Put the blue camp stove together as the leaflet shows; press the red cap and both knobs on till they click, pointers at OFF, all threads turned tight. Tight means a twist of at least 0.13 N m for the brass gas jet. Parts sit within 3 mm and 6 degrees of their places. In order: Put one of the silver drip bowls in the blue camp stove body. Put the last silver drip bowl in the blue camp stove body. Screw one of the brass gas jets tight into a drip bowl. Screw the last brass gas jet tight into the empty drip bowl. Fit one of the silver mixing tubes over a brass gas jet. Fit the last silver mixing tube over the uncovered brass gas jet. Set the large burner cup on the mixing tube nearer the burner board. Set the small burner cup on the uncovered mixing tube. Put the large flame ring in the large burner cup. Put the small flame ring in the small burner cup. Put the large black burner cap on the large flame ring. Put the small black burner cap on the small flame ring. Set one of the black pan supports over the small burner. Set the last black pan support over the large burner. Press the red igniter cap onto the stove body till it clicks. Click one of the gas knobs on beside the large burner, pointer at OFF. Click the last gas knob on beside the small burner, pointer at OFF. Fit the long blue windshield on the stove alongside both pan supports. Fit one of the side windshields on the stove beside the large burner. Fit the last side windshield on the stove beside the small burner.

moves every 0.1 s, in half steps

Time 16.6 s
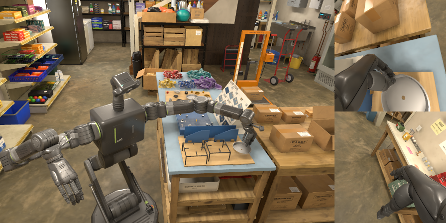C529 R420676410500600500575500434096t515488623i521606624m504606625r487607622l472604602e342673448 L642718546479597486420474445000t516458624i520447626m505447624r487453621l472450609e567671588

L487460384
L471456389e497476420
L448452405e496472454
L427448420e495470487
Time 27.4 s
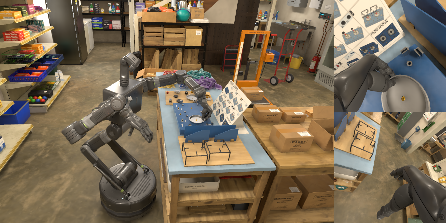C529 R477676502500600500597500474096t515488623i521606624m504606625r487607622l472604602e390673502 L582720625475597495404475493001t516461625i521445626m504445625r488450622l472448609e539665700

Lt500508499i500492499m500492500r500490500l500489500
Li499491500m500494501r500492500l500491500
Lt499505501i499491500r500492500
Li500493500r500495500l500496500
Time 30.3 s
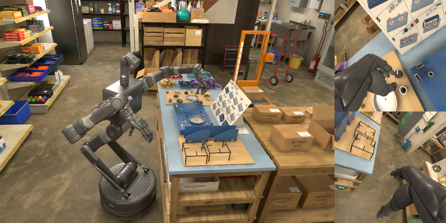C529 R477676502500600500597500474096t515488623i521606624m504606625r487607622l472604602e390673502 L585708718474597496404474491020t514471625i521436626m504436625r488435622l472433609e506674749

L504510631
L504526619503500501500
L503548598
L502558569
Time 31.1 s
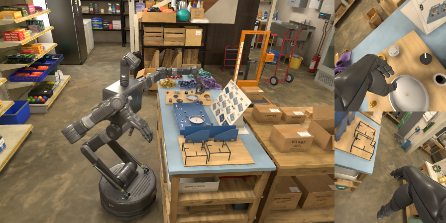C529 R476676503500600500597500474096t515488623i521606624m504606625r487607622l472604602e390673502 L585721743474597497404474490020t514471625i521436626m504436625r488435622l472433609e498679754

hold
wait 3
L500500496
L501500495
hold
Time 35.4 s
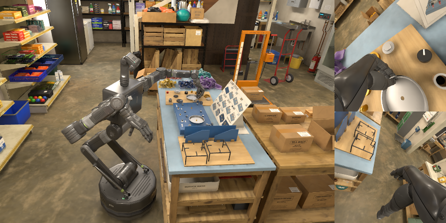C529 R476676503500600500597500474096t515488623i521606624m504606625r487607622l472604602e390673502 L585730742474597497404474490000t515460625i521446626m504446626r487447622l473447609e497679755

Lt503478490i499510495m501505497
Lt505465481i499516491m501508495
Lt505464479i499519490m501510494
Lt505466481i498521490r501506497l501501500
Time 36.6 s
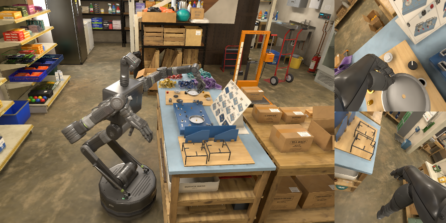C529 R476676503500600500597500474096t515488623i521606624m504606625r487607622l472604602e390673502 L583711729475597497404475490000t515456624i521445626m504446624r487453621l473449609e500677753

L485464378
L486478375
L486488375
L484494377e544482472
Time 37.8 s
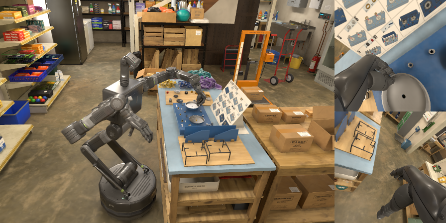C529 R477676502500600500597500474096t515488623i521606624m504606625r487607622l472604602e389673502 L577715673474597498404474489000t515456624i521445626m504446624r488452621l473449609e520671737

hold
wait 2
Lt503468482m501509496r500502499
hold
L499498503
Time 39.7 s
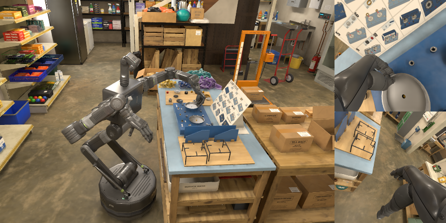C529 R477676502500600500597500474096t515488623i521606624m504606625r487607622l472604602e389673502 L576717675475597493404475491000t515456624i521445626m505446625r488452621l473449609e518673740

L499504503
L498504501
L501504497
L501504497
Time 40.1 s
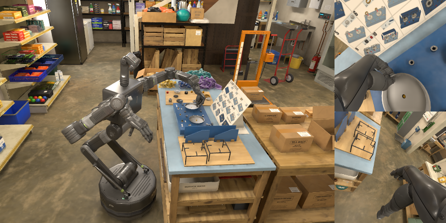C529 R477676502500600500597500474096t515488623i521606624m504606625r487607622l472604602e389673502 L576718675475597493404475491000t515456624i521445626m505446625r488452621l473449609e517673740

L500504500
L498506501
L499508503
L498508501
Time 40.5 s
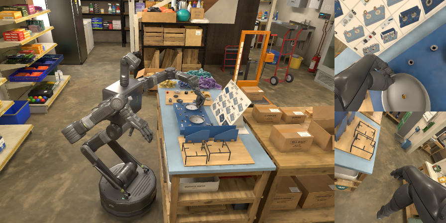C529 R477676502500600500597500474096t515488623i521606624m504606625r487607622l472604602e389673502 L576720675475597493404475491000t515456624i521445626m505446625r488452621l473449609e517674740

L500508500t503469483i498523488m500510495
L500506500
L500498500
hold
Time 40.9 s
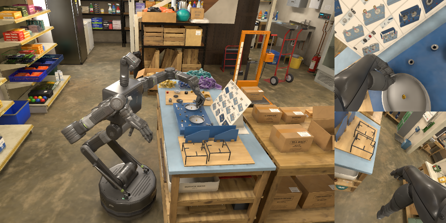C529 R476676502500600500597500474096t515488623i521606624m504606625r487607622l472604602e389673502 L576720675475597493404475490000t516456624i522445625m505446625r488452621l473449609e517674740

hold
hold
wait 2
Lt501475488i498517492m500507496
Lt500491497i499506498m500502499r500501500
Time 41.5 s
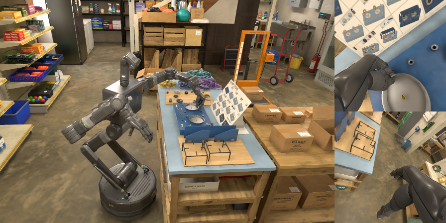C529 R477676502500600500597500474096t515488623i521606624m504606625r487607622l472604602e389673502 L576720675475597493404475491000t516456624i521445625m505446625r488452621l473449609e517674740

Lt500501500i501500500m500499500r500499500
Lt500501500i501499500m500499500r500498500l500498500
Lt500501500i501498500m500498500r500497500l500497500
Lt500501499i500497500m500497500r500497500l500496500
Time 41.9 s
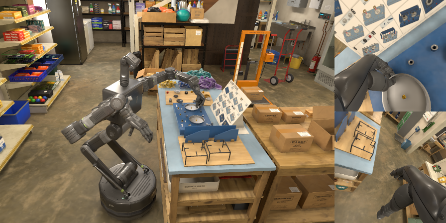C529 R476676502500600500597500474096t515488623i521606624m504606625r487607622l472604602e389673502 L576720675475597493404475491000t516459624i522444626m505445625r488451621l473447609e517674740

Lt500507499i500494500m500494500r500493500l499493500
Lt500510499i500492499m500494500r500492499l500493500
Lt500508500i499491500m500496500r500491500l500494500
Li499493500r500493501l500494500
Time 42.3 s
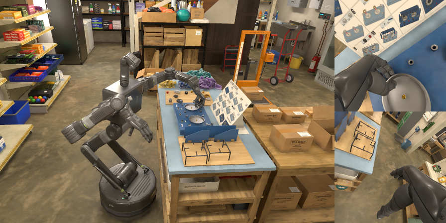C529 R476676502500600500597500474096t515488623i521606624m504606625r487607622l472604602e389673502 L576720675475597493404475491014t515467623i521437624m505439625r488442621l473440609e517674740

Lt500501501i499495501
Lm499500500
hold
hold
hold
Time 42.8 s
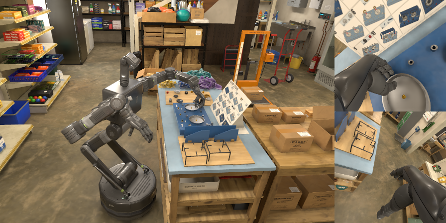C529 R476676502500600500597500474096t515488623i521606624m504606625r487607622l472604602e389673502 L576720675475597493404475491017t515469624i520435625m504438625r488438622l472436609e517674740

L498494501i501497501
L498486501i501498502
L500474500
L500466500i500504500
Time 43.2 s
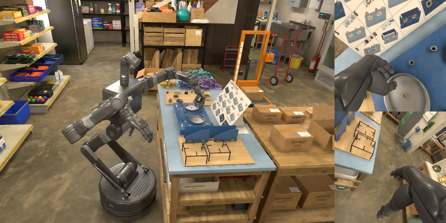C529 R477676502500600500597500474096t515488623i521606624m504606625r487607622l472604602e389673502 L576717675475597493404475491018t515469624i521433626m504438625r488438622l472436609e517673740

L500452500i500505499
L500440500
L500440500
L500450500
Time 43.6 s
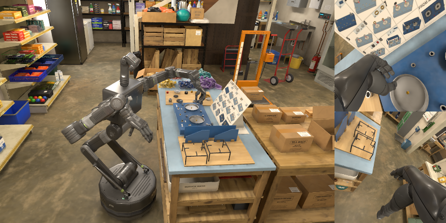C529 R477676502500600500597500474096t515488623i521606624m504606625r487607622l472604602e389673502 L576706675476597493404475491015t515469624i521438625m504438625r488438622l472436609e518671739

L500470500
hold
hold
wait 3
Lt499504501i500494502m500497501r500500499
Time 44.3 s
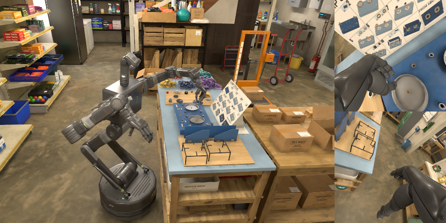C529 R477676502500600500597500474096t515488623i521606624m504606625r487607622l472604602e389673502 L576704675475597493404475491016t515469624i521437626m504438625r488438622l472436609e519670738

Lt499517503i501480503m500486503r501510493l502505498
Lt499532501i502466501m501472503r502520475l506519487
Lt500537498i502465497m502469501r502522456l507526469
Lt501528496i501476496m503469498r502511455l505519458
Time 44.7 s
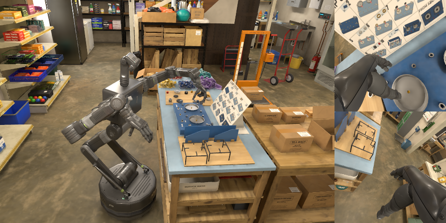C529 R477676502500600500597500474096t515488623i521606624m504606625r487607622l472604602e389673502 L576704675475597493404475491083t515503626i523401626m505408628r490461586l479460587e519670738

Lm502481497r500501472l501506468
Lr500499492l499498484
Lr500500498l500500495
L499498503t500498501i500506501m500502500r500500497l500500496
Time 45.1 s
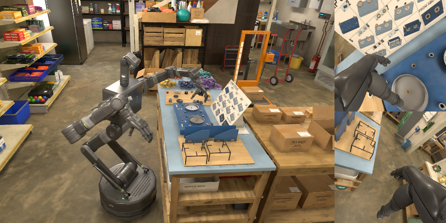C529 R477676502500600500597500474096t515488623i521606624m504606625r487607622l472604602e389673502 L576704675475597493404475491096t515512623i523394624m506394625r490461569l479461563e519670738

L502500511t500492501i500512501m500508500r500499497
L504502523499498498500t500489501i500515501m500512500
L510504543501496497500t500487501i500512500m500511500
L515506563501494497500i500512500m500512500
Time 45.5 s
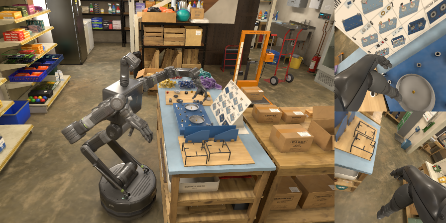C529 R477676502500600500597500474096t515488623i521606624m504606625r487607622l472604602e389673502 L577704681477597493404476489074t515499627i523411625m506407625r490460566l478461560e517671740

L520508581502492496500i500512500m500512500
L522510592501488495500t500497498i500512500m500512500
L523510596503486493500t500493499i500512500m500512500
L523512596503486493500t500490500i500511500m500512500
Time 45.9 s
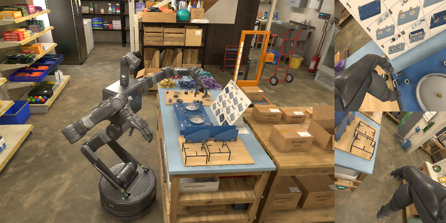C529 R476676502500600500597500474096t515488623i521606624m504606625r487607622l472604602e389673502 L582707699480598493404479481053t515492624i523427625m506422626r490460566l478461560e510674746

L523510596503484493500t499489500i500505500m500512500
L523510596502484492500t500489500i500503500m500505500
L524510595504484491500t500489500m500504500
L524512595505482492500t500498499i500503499m500503499
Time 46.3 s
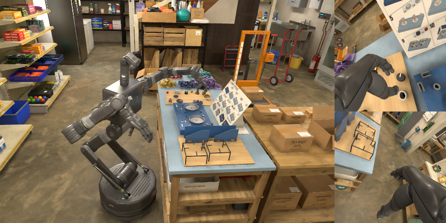C529 R476676503500600500597500474096t515488623i521606624m504606625r487607622l472604602e389673502 L587709718486599493406485470033t515479625i523431625m506431626r490460566l478461560e504676751

L523510593505482492500t501488497i500508498m500509497r500500498l501499498
L523510593505482492500t500497500i501500500m500501500r499500500l501500500
L522510594507482491500t500491499i500502500m500502499r500500499l500500499
L523510593507482491500t501483496i499506498m500506498r500499498l500500498
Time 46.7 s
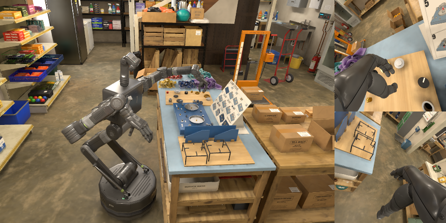C529 R476676503500600500597500474096t515488623i521606624m504606625r487607622l472604602e389673502 L592712737492600494410490458022t516472623i524435625m506435624r490460565l479461559e500677753

L523512593505484492500t500501500i500499500m500498500r500500501l500500501
L523512596505484492500t499506502i500495501m500495502l500500501
L523510593506484494500t499511503r500500502
L523510593506484494500
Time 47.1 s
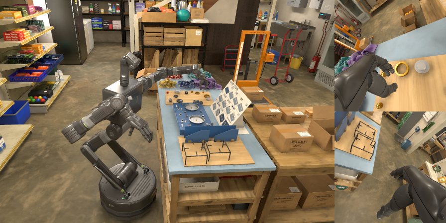C529 R476676503500600500597500474096t515488623i521606624m504606625r487607622l472604602e389673502 L597714756496600497414495448027t515474624i523432625m506432625r490460566l478461560e500678753

L524510591506486494500
L522514587504488495500
L520518572504492495500
L514524555502494496500
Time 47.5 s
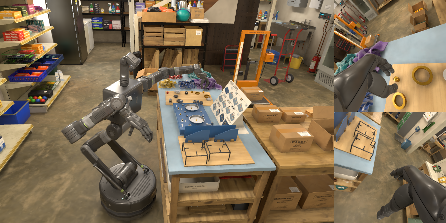C529 R477676503500600500597500474096t515488623i521606624m504606625r487607622l472604602e389673502 L601717772499600499418499442028t515475624i523432625m506432625r490460566l478461560e503678752

L507524531503496498500
L504518514
L503510501
hold
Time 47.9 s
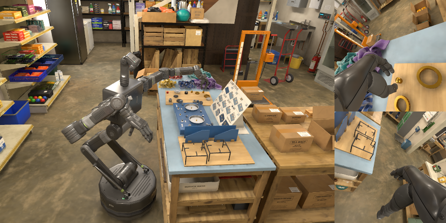C529 R477676503500600500597500474096t515488623i521606624m504606625r487607622l472604602e389673502 L602721776500600500419500441028t515475624i523432625m506432625r490460566l478461560e504678751

hold
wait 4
L500496496
hold
hold
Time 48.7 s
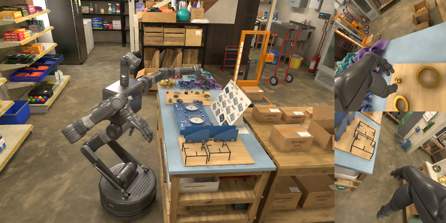C529 R477676503500600500597500474096t515488623i521606624m504606625r487607622l472604602e389673502 L602721775500600500419500441028t515475624i523432625m506432625r490460566l478461560e504678751

hold
L499510498
L499524498
L499536498
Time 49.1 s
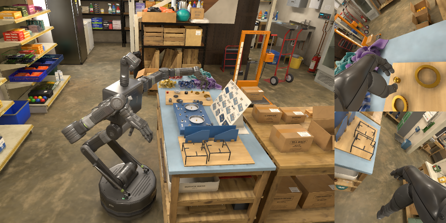C529 R476676503500600500597500474096t515488623i521606624m504606625r487607622l472604602e389673502 L602724775500600500419500441028t515475624i523432625m506432625r490460566l478461560e503678751

L499538498t500496500i500502500m500503500
L500532500t500494500i500508500m500505500
L500522500i500509500m500505500
Lt500495500i500505500m500505500
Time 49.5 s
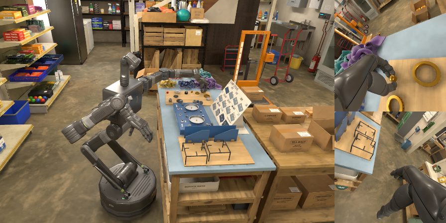C529 R477676503500600500597500474096t515488623i521606624m504606625r487607622l472604602e389673502 L602730775500600500419500441016t515469624i524439625m506436625r490460566l478461560e503679751

Lt500496500i500504500m500505500
Lt500498499i500501499m500502499
L499498498t501492497i499505498m500503498r500500498l501500498
Lt501486495i499507498m500505497r500500497
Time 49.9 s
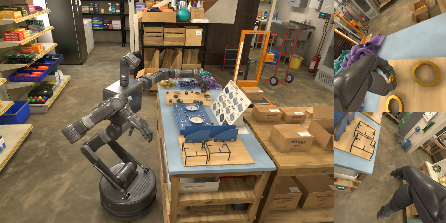C529 R477676503500600500597500474096t515488623i521606624m504606625r487607622l472604602e389673502 L602730775500600500419500441011t515467624i523440625m506440625r490460565l479461559e503679751

Lt501485495i499508498m499506497l501500497
Lr500500497
L501492497m499507497r500500497l501500497
L501482497
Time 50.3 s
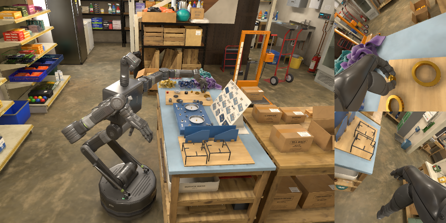C529 R477676503500600500597500474096t515488623i521606624m504606625r487607622l472604602e389673502 L602730775500600500419500441009t515465623i524441625m505440624r490460561l479461556e503679751

L500466488r500500497l500500498
L502448473t502486496l500500498
L506442443
L507450407i498507498r500499497l500499498
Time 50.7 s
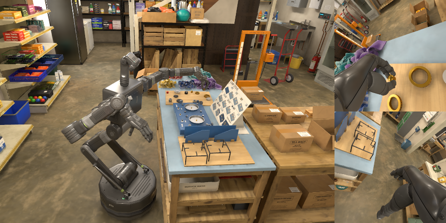C529 R476676503500600500597500474096t515488623i521606624m504606625r487607622l472604602e389673502 L602721768500600500419500441009t515465624i524442625m505440624r490460559l479461553e503678751

L508468381
L505480369
L503490368
L500492367i499508497m501506498r499499499l500499499
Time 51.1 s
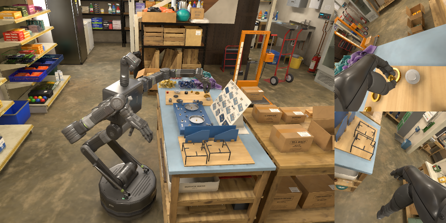C529 R477676503500600500597500474096t515488623i521606624m504606625r487607622l472604602e389673502 L603717743500600500419501441009t515465624i523441625m505440624r490459557l479460552e506678749

L495492368
L491492368e536492474
L488492367t501488495r500498499l500499499
L485490369
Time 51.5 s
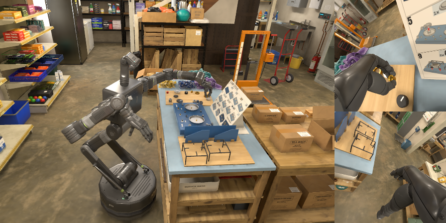C529 R477676503500600500597500474096t515488623i521606624m504606625r487607622l472604602e389672502 L602716716500600500419501441009t515465623i524442625m507440625r490457556l478458551e513677744

L480492370
L477492372
L472490372t501489497i499506498m499506498e546492452
L468492372t501488496i498507497e545486447
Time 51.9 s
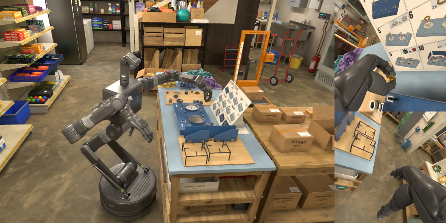C529 R477676502500600500597500474096t515488623i521606624m504606625r487607622l472604602e389673502 L597715691500600500419500441009t515465623i524442625m506440625r490457556l478458550e522677736

L465490372t501487496m499507497
L462490374
L457492377
L453492379
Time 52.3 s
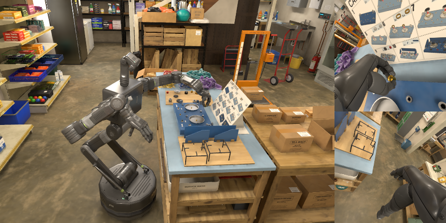C529 R477676502500600500597500474096t515488623i521606624m504606625r487607622l472604602e389673502 L589713666500600500419500441009t515465623i523442625m505440624r490457556l478458550e531675723

L450492378t501489497i499506498m501505498e541488417
L447492380t501491498i499505499m501504499e535464414
L444492382t501489497i499506498m500505498e525434410
L440490384t501490497i499505498m500504498e516418406
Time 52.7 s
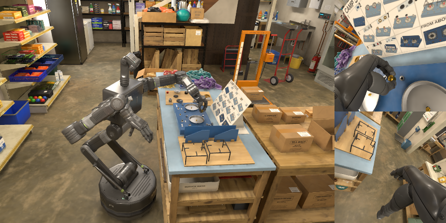C529 R477676502500600500597500474096t515488623i521606624m504606625r487607622l472604602e389673502 L579712642500600501419501441010t515466624i523442625m506440625r490457556l478458550e538669706

L441494393t501489497i499506498m500505498e509420406
L444502406t501488496i499506498m500506498e499430409
L455510429t501486495i499507497e495446426
L473518458e495466452
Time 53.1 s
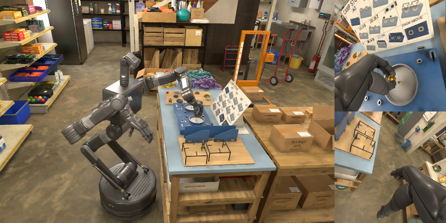C529 R477676502500600500597500474096t515488623i521606624m504606625r487607622l472604602e389673502 L569713624500600501419501441009t515465624i524442625m506440625r490457556l478458550e539655688

L488518484t501488496
L496510498t501493498i499504499m500505498
Lt501492498
hold
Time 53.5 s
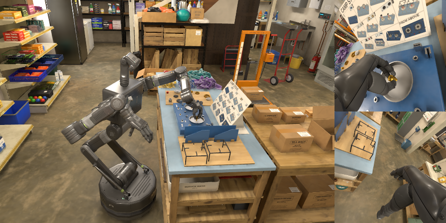C529 R477676502500600500597500474096t515488623i521606624m504606625r487607622l472604602e389673502 L568716623500600500419500441010t515466624i524442625m506440625r490457556l478458550e539654685

Li498505498
hold
hold
L499498505
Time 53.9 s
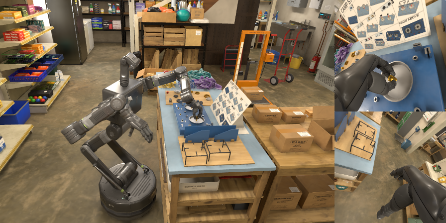C529 R477676502500600500597500474096t515488623i521606624m504606625r487607622l472604602e389673502 L568715623500600500419500441010t515466624i523442625m506440625r490457556l478458550e539654685

hold
L499498505
hold
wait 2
L499500503
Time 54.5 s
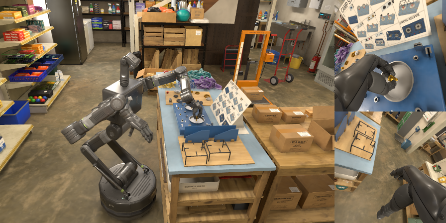C529 R477676502500600500597500474096t515488623i521606624m504606625r487607622l472604602e389673502 L568715623500600500419500441010t515466624i523442625m506440625r490457556l478458550e539654686

L503502501
hold
L503500501
L501502502
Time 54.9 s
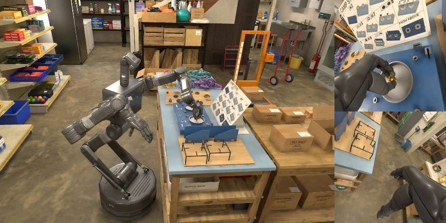C529 R477676502500600500597500474096t515488623i521606624m504606625r487607622l472604602e389673502 L568716623500600500419500441010t515466624i523442625m506440625r490457556l478458550e539654685

L499506503
L499508503
L499510503
L499510503
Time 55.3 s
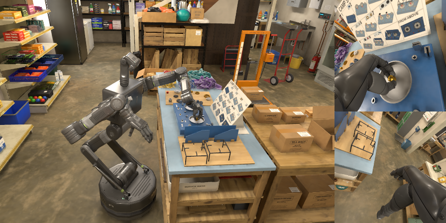C529 R477676502500600500597500474096t515488623i521606624m504606625r487607622l472604602e389673502 L568718623500600500419500441010t515466624i523442625m506440625r490457556l478458550e539655685

L498510504
L499508503t502492497i500504499m500504498
L499498503t502490497m500505498
hold
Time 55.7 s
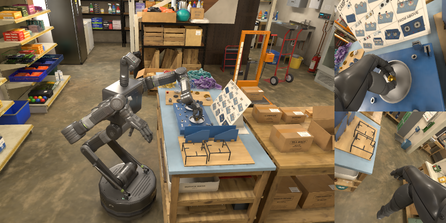C529 R476676502500600500597500474096t515488623i521606624m504606625r487607622l472604602e389673502 L568718623500600500419500441010t515466624i524442625m507440625r490457556l478458550e539656685

Li499504499
hold
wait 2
L498498504500526500500t501492497m499504498
L494498506500558500500
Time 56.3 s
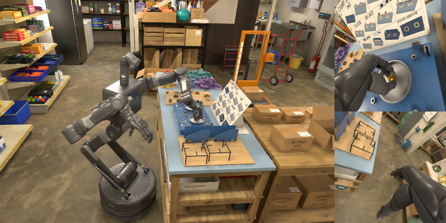C529 R477676502500600500597500474096t515488623i521606624m504606625r487607622l472604602e389673502 L568718623500600500416500445009t516466624i524442625m506440625r490457556l478458550e539656686

L494498506498590501500e489502583
L497498507498606501500t499490497i499505498e482506599
L497498507500616500500t499489497i499507498m500505498
L499498505499620498500t499487496i498507497m500506498
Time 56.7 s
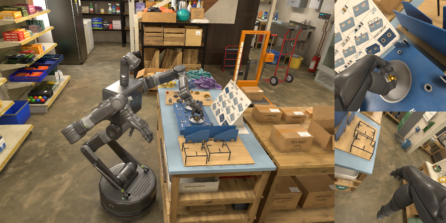C529 R477676502500600500597500474096t515488623i521606624m504606625r487607622l472604602e389673502 L568719623499600501400499509009t517465623i524442625m506440624r490457556l478458550e536657704

L499498505499614498500i498508497e472524586
L499498505497604499500t498488496e475516564
L500498504498596501500
L500498504498588501500m500507497
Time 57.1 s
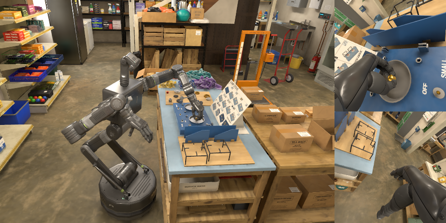C529 R477676502500600500597500474096t515488623i521606624m504606625r487607622l472604602e389673502 L568719624500600501431499573008t516464623i524442625m505440625r490457556l478458550e532661718

L502498503498586501500
L502498503497586499500
L501498502497590499500e517560485
L501498502498594501500e524574469
